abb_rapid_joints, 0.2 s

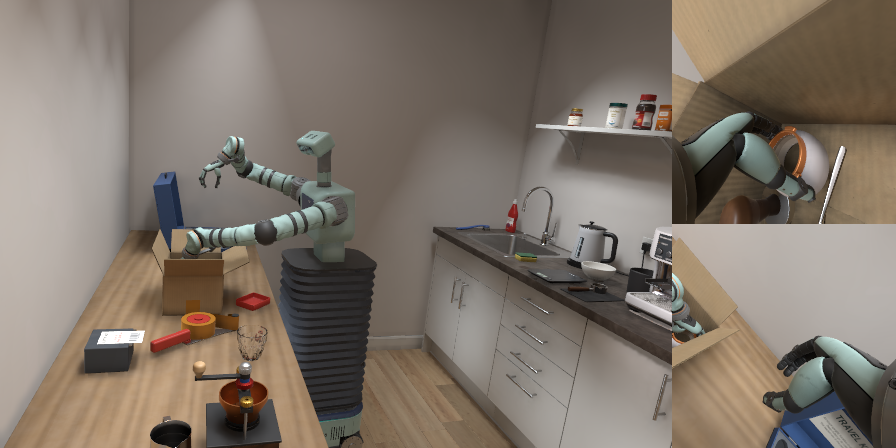R joints 95 57 -47 106 117 -126 109, 499 -138 399, 0 0 -100, 100 0 0, 34, tips 12 16 104, 18 62 105, 3 62 105. L joints 76 35 -76 63 99 -57 13, 607 96 47, -11 12 -99, -70 69 16, 71, tips 12 4 105, 18 -80 106, 3 -80 106. Torso joints 268. Base. Camera 710 1990 733, -35 -91 -21, -94 33 9
T_ROB_R: MoveAbsJ [94.8,57.4,-47.0,106.2,117.4,-126.2,108.8], vmax, fine, tool0;
T_ROB_R: g_MoveTo 33.7;
T_ROB_R: Set_thumb [12.3,16.1,104.4];
T_ROB_R: Set_index [17.6,62.4,105.1];
T_ROB_R: Set_middle [3.4,62.5,105.1];
T_ROB_L: MoveAbsJ [76.3,35.4,-76.2,62.8,99.1,-56.9,12.7], vmax, fine, tool0;
T_ROB_L: g_MoveTo 71.0;
T_ROB_L: Set_thumb [12.3,3.7,104.9];
T_ROB_L: Set_index [17.5,-79.6,106.2];
T_ROB_L: Set_middle [3.4,-80.1,106.2];
Set_torso [267.9];
Set_base [0.0,0.0,0.0];

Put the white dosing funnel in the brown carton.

T_ROB_R: MoveAbsJ [94.6,56.7,-46.8,105.0,116.8,-126.1,107.8], vmax, fine, tool0;
T_ROB_R: g_MoveTo 34.1;
T_ROB_R: Set_thumb [12.4,15.6,104.3];
T_ROB_R: Set_index [18.4,61.9,105.4];
T_ROB_R: Set_middle [3.4,62.9,105.3];
T_ROB_L: MoveAbsJ [75.1,33.3,-76.1,59.1,99.3,-56.4,10.1], vmax, fine, tool0;
T_ROB_L: g_MoveTo 58.2;
T_ROB_L: Set_thumb [13.2,-14.3,105.9];
T_ROB_L: Set_index [15.9,-71.6,107.2];
T_ROB_L: Set_middle [3.4,-76.1,105.2];
Set_torso [267.0];
